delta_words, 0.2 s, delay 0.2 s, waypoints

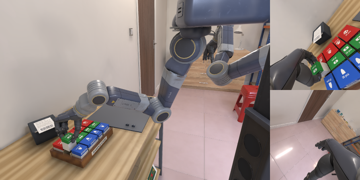R 464 201 972, 0 100 0, 2 0 100, 96, tips 15 -12 123, 21 106 124, 4 106 125, -13 107 122, -28 104 102. L -279 374 477, -23 95 -21, 91 13 -40, 29, tips 16 -24 124, 24 -69 125, 6 -68 125, -11 -43 56, -22 -42 51. Base. Camera 1259, -2 37 93, 100 5 0

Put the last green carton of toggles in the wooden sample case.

R right 0 tipaway 0 L right 4 down 8 away 2 tipaway 0 close 15t500491498i500502500m500504499r500500500l501501501 B500500500
